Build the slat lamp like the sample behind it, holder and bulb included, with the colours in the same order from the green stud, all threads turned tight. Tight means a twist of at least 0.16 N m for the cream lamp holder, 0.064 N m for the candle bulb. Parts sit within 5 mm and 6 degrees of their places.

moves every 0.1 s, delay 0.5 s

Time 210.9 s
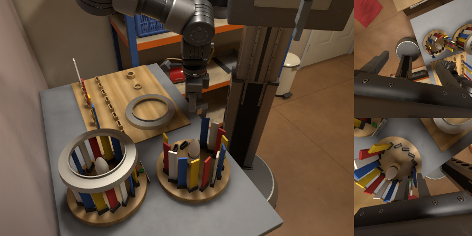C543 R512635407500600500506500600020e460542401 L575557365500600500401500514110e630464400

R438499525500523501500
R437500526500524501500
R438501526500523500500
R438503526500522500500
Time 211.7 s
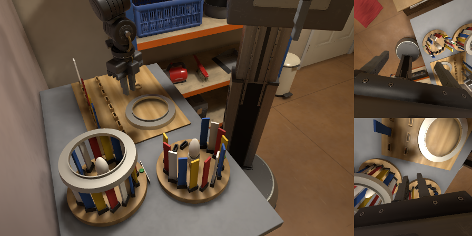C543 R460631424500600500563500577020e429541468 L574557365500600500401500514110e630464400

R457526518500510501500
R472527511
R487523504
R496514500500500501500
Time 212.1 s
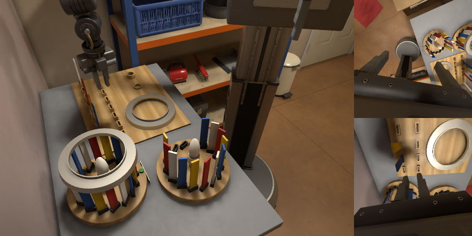C543 R435635435501600500583500556020e432544490 L574557365500600500401500514110e630464400

hold
hold
R501499500
hold
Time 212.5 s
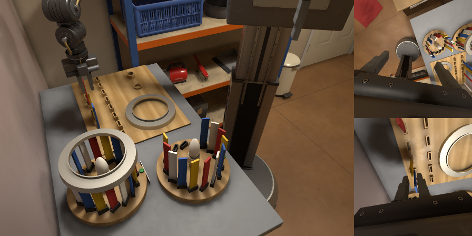C543 R420645442501600500589500546020e432544493 L574557365500600500401500514110e630464400

R500504500
R500513499
R500520500
R500522500
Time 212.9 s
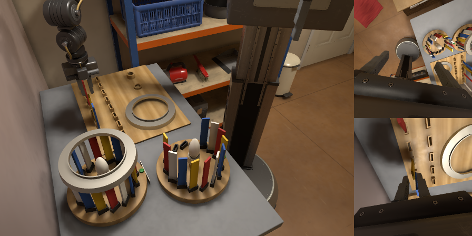C543 R420647442500600500589500545020e432544491 L575557365500600500401500514110e629464400

R501518500
R501512500
R501506500500500500480
R500503501
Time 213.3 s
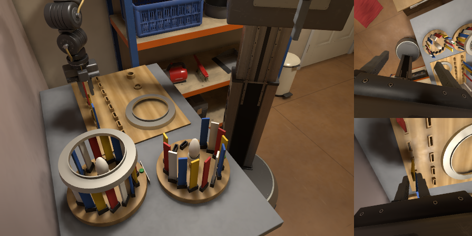C543 R419650442500600500589500545020e432544490 L574557365500600500401500514110e629464400

hold
R500501500
hold
hold
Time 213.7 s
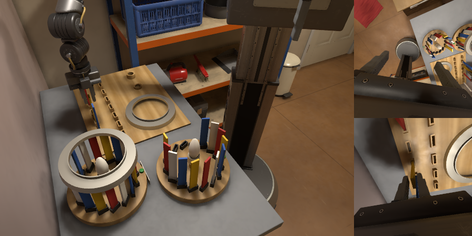C543 R420657442500600500589500545020e431545485 L574557365500600500401500514110e629464400

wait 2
R500490500
R501478500
R506468499500498500500
R514464498500494500500
R530464494500488500500
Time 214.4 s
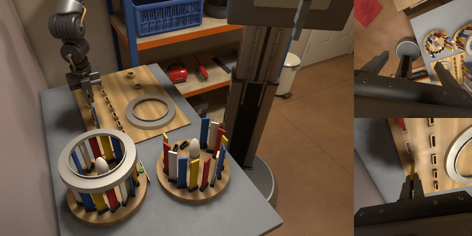C543 R420657442500600500589500545005e431545484 L575557365500600500401500514110e629464400

R544466490500482500500
R554471484501476500500
R559477479501472500500
R562485474501469499500
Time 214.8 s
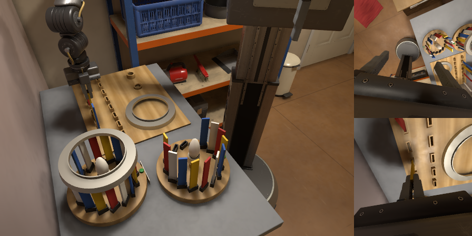C543 R420650442500600500589500546005e432544490 L574557365500600500401500514110e629464400

R563490472500467499500
R563494470500466499500
R563496471501466499500
R563498471501466500500e505500416
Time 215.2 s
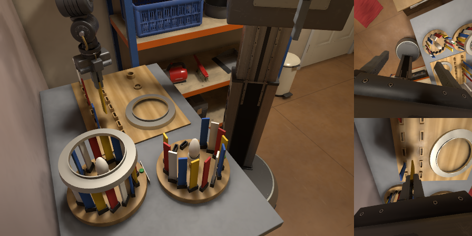C543 R436636438499600500576501565005e432543493 L574556365500600500401500514110e629464400

R564500471500466500500e514494409
R563502473500468500500e525488406 Le499500500
R564504477500470499500e535492407
R564508481500472499500e546502413 Le500501501
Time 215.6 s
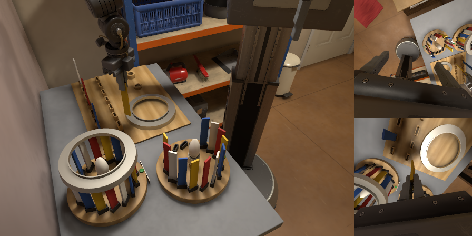C543 R460632427499600500540501592005e430542475 L574557365500600500401500514110e629464400

R564513485500475499500e555505418
R556518489500481500500e556509430
R546523492500487500500
R529524496500493499500
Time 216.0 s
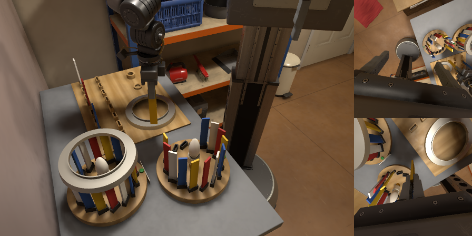C543 R486632416499600500494500600005e435541438 L574556365500600500401500514110e629464400

R513521499
R502513501
hold
R500500500
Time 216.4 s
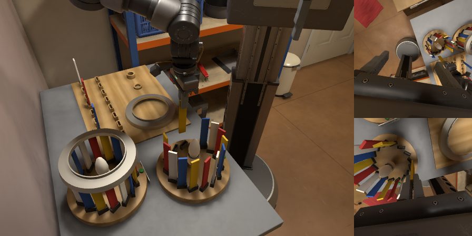C543 R510637409499600500460500592005e456542404 L574556365500600500401500514110e629463400

hold
hold
hold
hold
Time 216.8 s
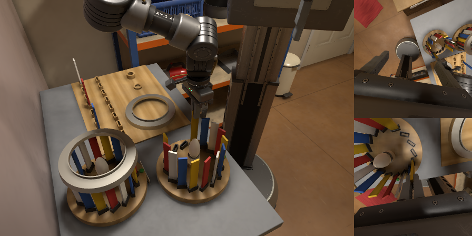C543 R518645408500600500455500589005e464550398 L575557365500600500401500514110e629464400

R499501500
R500503500
R501504500
R501505500
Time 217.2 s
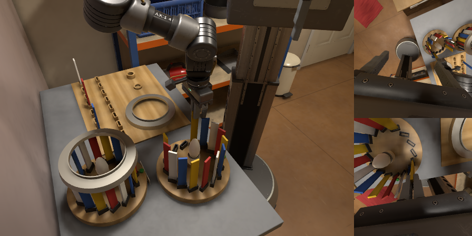C543 R518645408500600500455500589005e464550398 L575557365500600500401500514110e629464400

R500505500
R500505500
R500505501
R500505500
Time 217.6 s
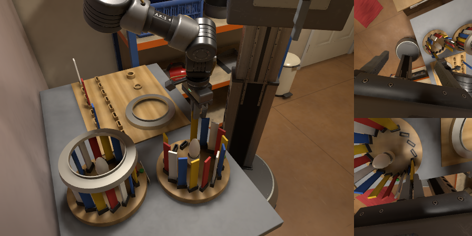C543 R518646408500600500455500589005e464551398 L574557365500600500401500514110e629464400

R500506500
R500505500
R500505500
R500505500
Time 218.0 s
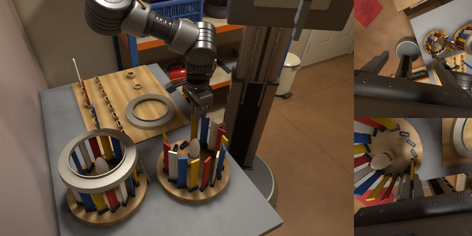C543 R518648408500600500455500589005e464552398 L575557365500600500401500514110e629464400

R500505500
R500505501500500500515
hold
hold
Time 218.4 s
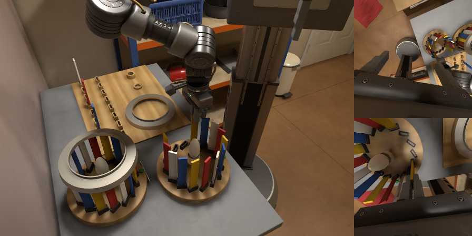C543 R518650408500600500455500589005e464554399 L574557365500600500401500514110e629464400

hold
hold
hold
hold
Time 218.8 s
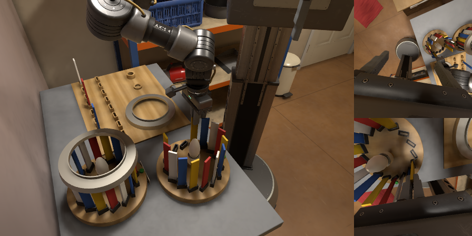C543 R518652408500600500455500589009e464556399 L574557365500600500401500514110e629464400

hold
hold
R500490500
R500480500
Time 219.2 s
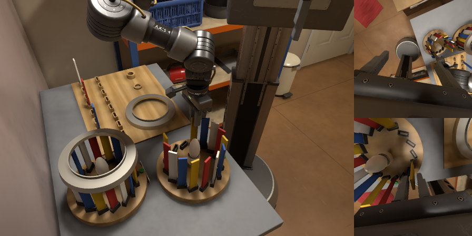C543 R518652408500600500455500589020e464557399 L574557365500600500401500514110e629464400

R498472500
R494471501500498501500e496473499
R481472503500494501500e482471512
R466476507500490500500e464473532
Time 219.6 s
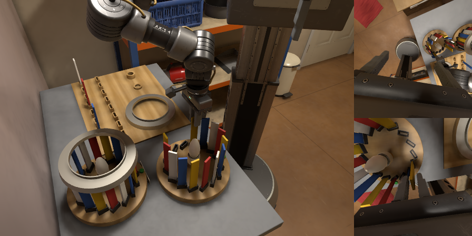C543 R518652408500600500455500589020e464556399 L574557365500600500401500514110e629464400

R450480512500486500500e447481555
R440484516500482500500e443487572
R437489521501478500500e447492586
R437492525501476500500e456496592
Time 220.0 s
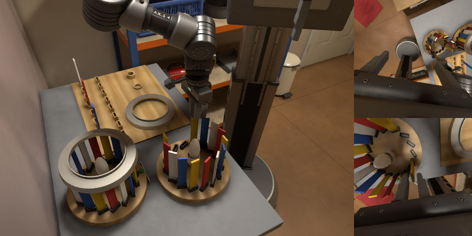C543 R517643408500600500454500589020e463548399 L575557365500600500401500514110e629464400

R440494528500475500500
R441496532500473501500
R442497535500472501500
R442499536500471500500
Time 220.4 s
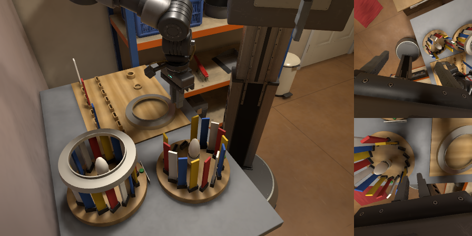C543 R499634412500600500438500579020e445540418 L575557365500600500401500514110e629464400

R443500537500471500500
R444500538500471500500e511506573
R445500538500472501500e513493559 Le500500500
R444500538500473501500e513481546 Le500500501
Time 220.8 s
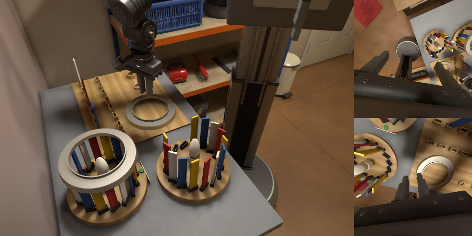C543 R474631423500600500415500553020e430540457 L574557365500600500401500514110e629464400

R444503537500474501500e512480535
R444506536500474501500
R445512536500476501500
R446517536500479501500
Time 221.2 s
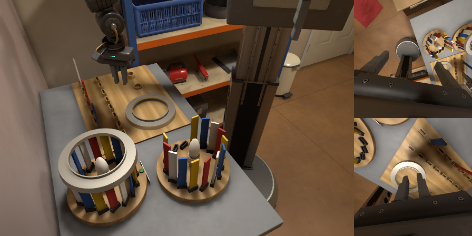C543 R451631438501600500401501516020e432544492 L574556365500600500401500514110e629464400

R453522532500483501500
R462525526500487501500e498506497
R476526516e496507492
R488523507500497500500e495507489
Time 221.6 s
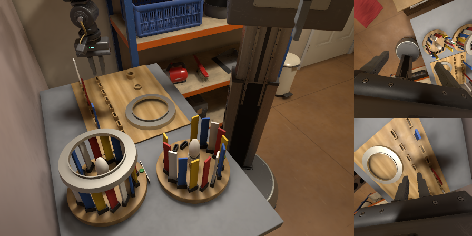C543 R429632453501600500402501480020e437538507 L575557365500600500401500514110e629464400

R497515502
hold
hold
hold
